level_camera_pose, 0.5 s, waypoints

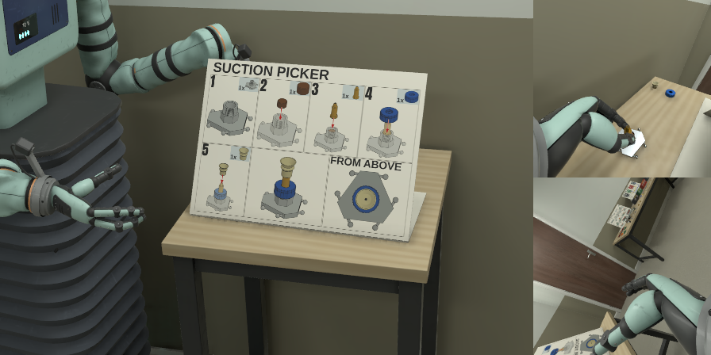R -249 636 1228, 90 -10 41, 42 40 -82, 81, tips 13 -10 103, 18 89 104, 3 90 105. L -6 720 1714, 36 78 -51, -65 -19 -74, 1, tips 13 -30 104, 15 -49 105, 6 -37 53. Base. Camera 827, -2 45 89, 100 5 0
R438659557590490541542540418081t500500500i500500500m500500500 L498680678536578449435481426001t500500500i500500500m500500500 B500500500

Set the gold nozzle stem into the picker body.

L505690680556571457439500420000t503485494i502515494
